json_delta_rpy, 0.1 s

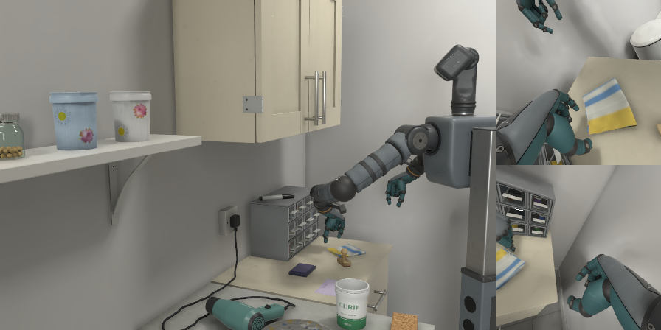R 380 26 173, -3 17 -98, 99 17 0, 20, tips 15 23 124, 15 71 126, 6 43 75, -10 40 66, -21 39 60. L 387 288 56, 19 5 -98, -38 92 -3, 40, tips 15 -9 124, 15 -84 125, 6 -43 74, -10 -40 66, -22 -39 59. Camera -1285 1165 621, 94 -30 -15, -31 -95 -1

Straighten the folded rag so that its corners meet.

{"left": {"position": {"x": 3.0, "y": -2.4, "z": -2.5}, "rotation": {"roll": 0.7, "pitch": -0.9, "yaw": -2.5}, "grip": 0.41}}
